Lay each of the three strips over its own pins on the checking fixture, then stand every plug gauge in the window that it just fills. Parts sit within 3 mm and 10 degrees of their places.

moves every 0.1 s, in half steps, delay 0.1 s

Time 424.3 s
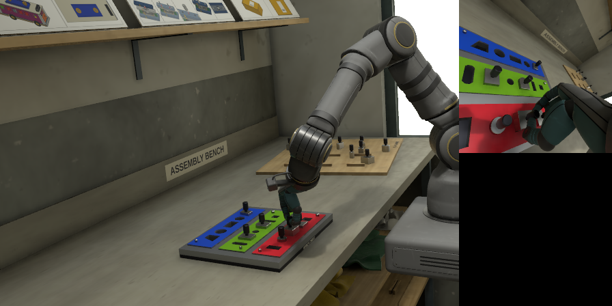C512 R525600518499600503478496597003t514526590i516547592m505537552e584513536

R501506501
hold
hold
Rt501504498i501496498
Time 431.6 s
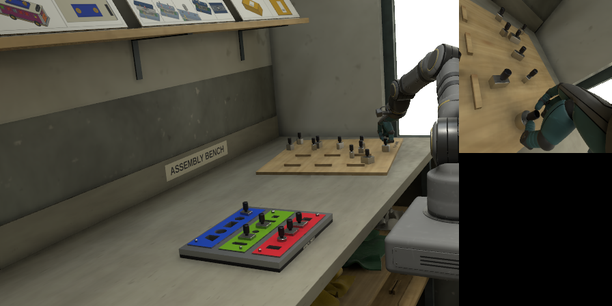C512 R623600689500600503485497599013t514521591i515557591m505536562e636532587

hold
R499500501t501505500i500496500
hold
Ri500496501
Ri500496501
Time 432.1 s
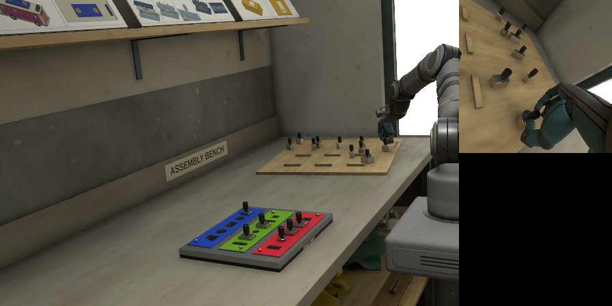C512 R623601689500600503485497599008t515524591i515555591m505536562e636533587

Ri501495500
Rt500502500i501494500
Rt500497500i501494500
Rt500499500i500499500
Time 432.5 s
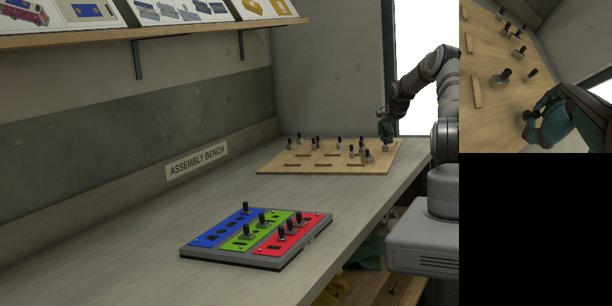C512 R623601689500600503485497599004t515526591i515550592m506536562e636533587

Rt500502499i500498498
Rt500506497i500497497m500500498
Rt501507497i501495497m500500497
hold
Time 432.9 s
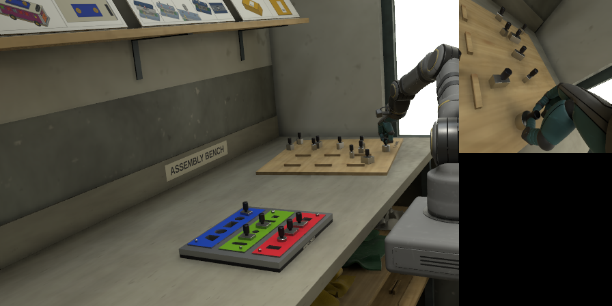C512 R623601689500600503485497599004t515526590i515548591m506536562e636533587

R499486499t501506498i501494498m500500497
R499466499m500500497
R494436494t500507498i501494497
R487410487m500500497e499466476
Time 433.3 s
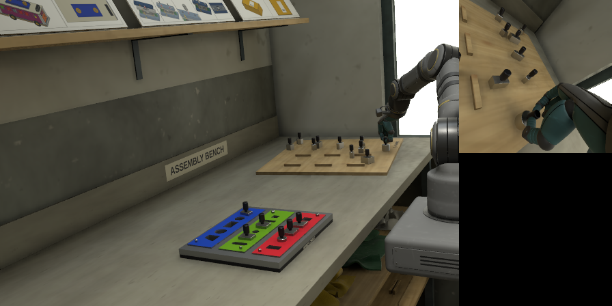C512 R623600689500600503485497599003t515527590i515548592m506536558e635532587

R467406463e492446457
R438430427
R411462397m500501498
R396484378
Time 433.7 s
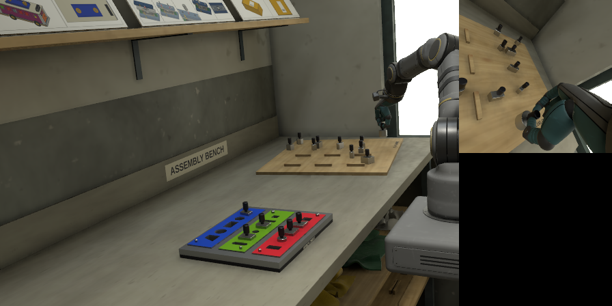C512 R618586684500600503485497599002t514527591i515548592m506536555e634524581

R389496374
R385500375
R377500385
R369500396
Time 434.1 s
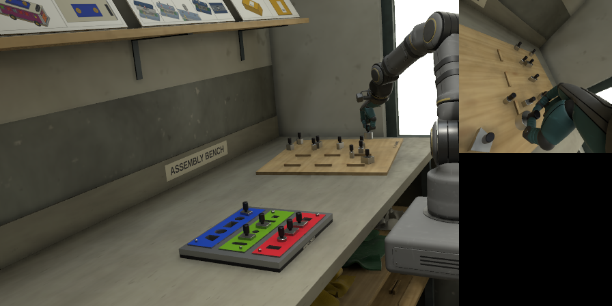C512 R603584667500600504485496599003t514527591i515548592m506537554e625511566

R360500407
R354500416
R351500418
R353498417
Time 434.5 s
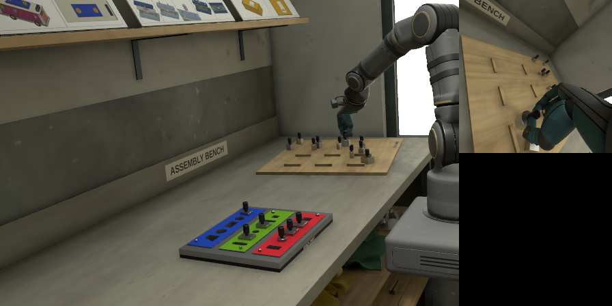C512 R579584648500600503485497599003t514527591i515548592m506537553e616507556

R359498411
R366498402e473500492
R373500392
R382500383
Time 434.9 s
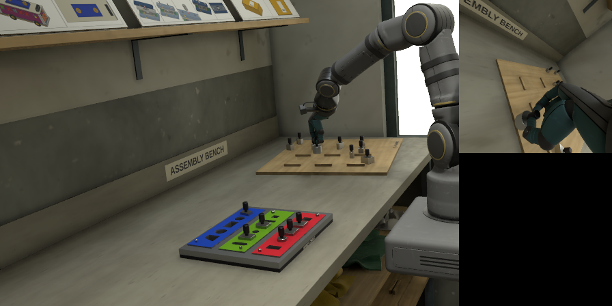C512 R556584634500600503485497599003t514527591i515548592m506537553e611506554

R389500377
R398498368
R409498360
R419498353
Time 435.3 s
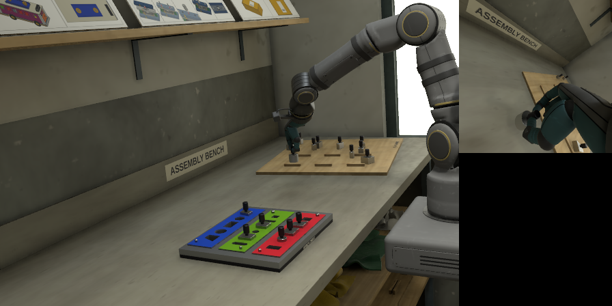C512 R537584614500600503485497599003t514527591i515548592m506537553e606507552

R429500349
R437500346
R445500345499498499500
R446498344
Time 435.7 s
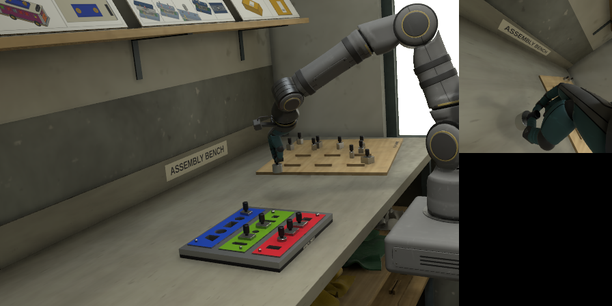C512 R524584590499600503485497599003t514527591i515548592m506537553e602507549

R440498346e445520503
R429498352e425534509
R416500359
R405500364
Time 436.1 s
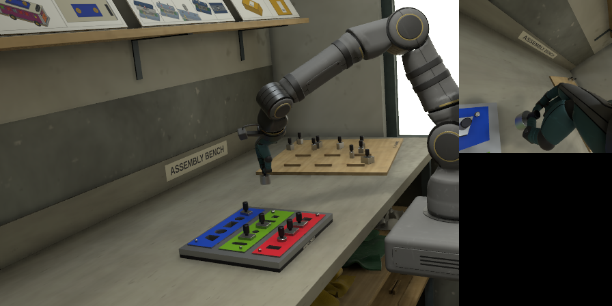C512 R515584564500600503484497599003t514527591i515548592m506537553e594509548

R398500368
R395500371
R404514384
R424538407
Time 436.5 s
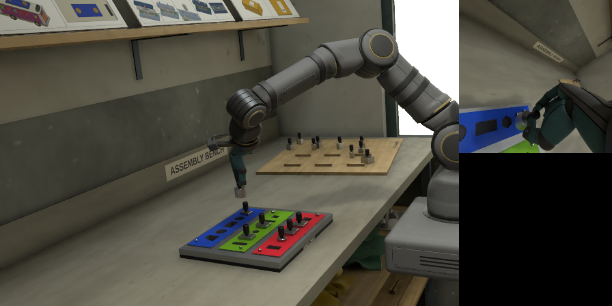C512 R498584542500600503484497599003t514527591i515548592m506537553e576520545

R449556438
R472560468
R489550489t502506497m500501499
R497532500
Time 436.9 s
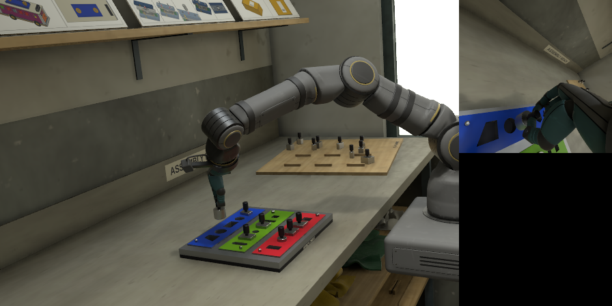C512 R488591529501600503484497599003t514527591i515548592m506537553e565532536

R500516503
R500506503
hold
hold
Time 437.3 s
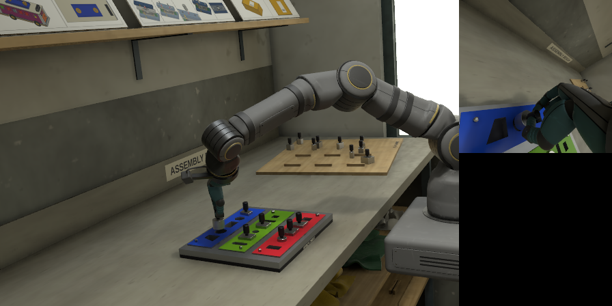C512 R488595529500600503484497599003t515527590i515548592m506538553e564534536

hold
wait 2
R503498503e498502507
hold
R504498504
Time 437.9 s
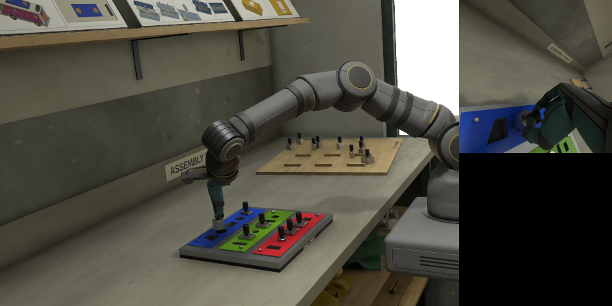C512 R487596529500600503484497599003t515527590i515548592m506538553e564534537

hold
hold
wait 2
R501500501501500499500
R503502503503500500500
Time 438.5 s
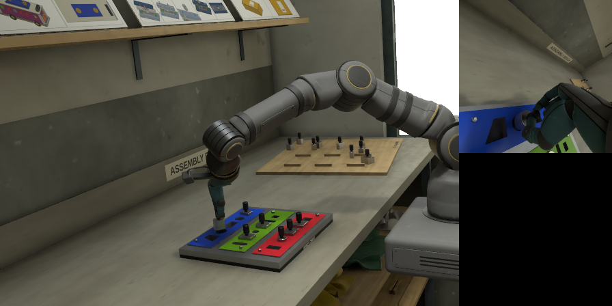C512 R488596529500600503484497599003t515527590i515548592m506538553e564534537

R503504503
R503504503
R501504501
R501504501
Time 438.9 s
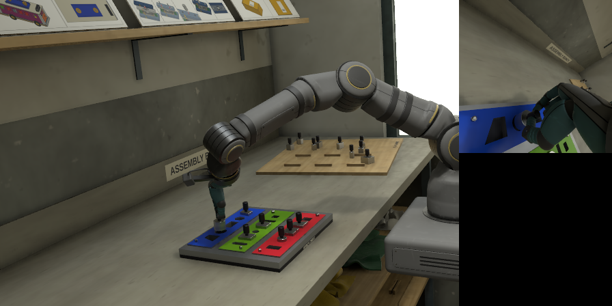C512 R488596530500600504484496599003t515527590i515548592m506538553e564534537

R501506501
R501506501
R501508501
R501508501
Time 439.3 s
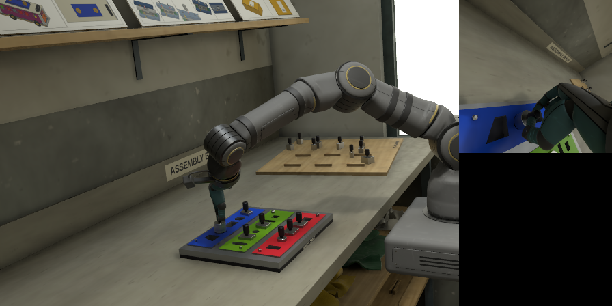C512 R488597530500600504484496599003t515527590i515548592m506538553e563534537

R501510501
R500512503
R500512503
R501512501
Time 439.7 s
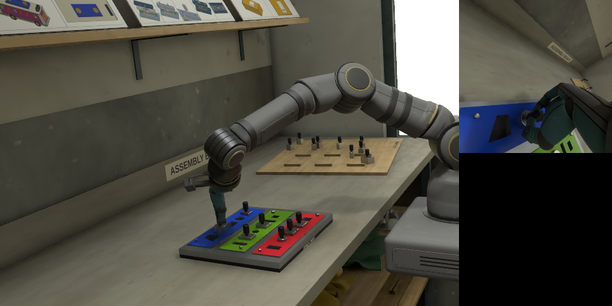C512 R488599530500600504484496599003t515527590i515548592m506538553e563535537

R501508501
hold
hold
hold
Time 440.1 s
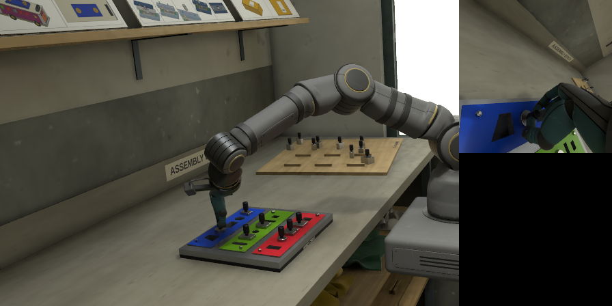C512 R488601530500600504484496599003t516527590i515548592m506538553e563535537

Rt500503499i501497498
Rt500501500i500499500
Rt500499500i500501500
Rt500498500i499502500
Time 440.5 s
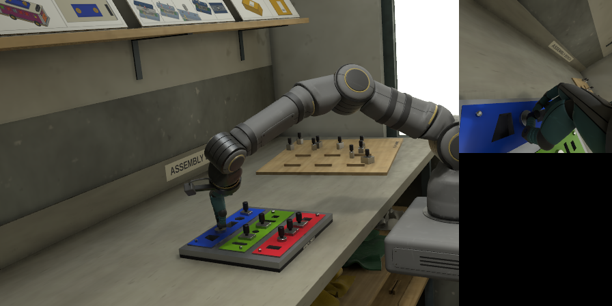C512 R488601530500600504484496599005t515526591i515549592m506538553e563535537

Rt500497500i500502500
Rt500497500i500503499
Rt499494501i499508500m500499504
Rt499497500m500498506
Rt499499500i499505500m500498506
Rm500500506
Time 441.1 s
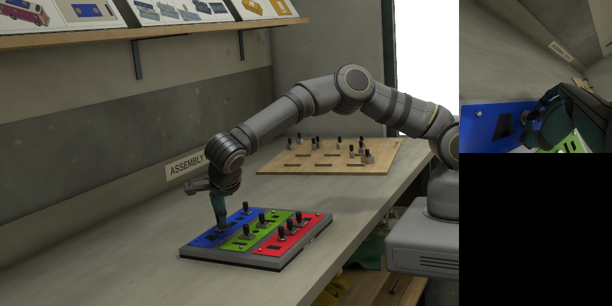C512 R488601530500600504484496599013t515520591i514556592m506537556e563535537

R501488501
R501470501
R505452517
R512444541m500500501
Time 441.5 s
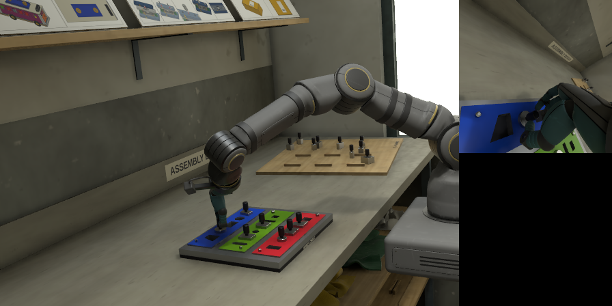C512 R488600530500600504484496599013t514521591i514557592m506537561e563535537

R524452577500498500500
R535470611500496500500e550446563
R544486635499494499500
R548496648499494499500
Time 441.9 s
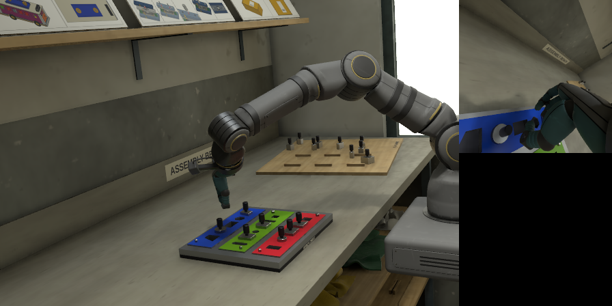C512 R491592539500600504483496598013t514521591i514557592m506537562e568528543

R548498651499494499500
R550500652500494500500
R548500654500494500500
R548500654500494500500e557476542
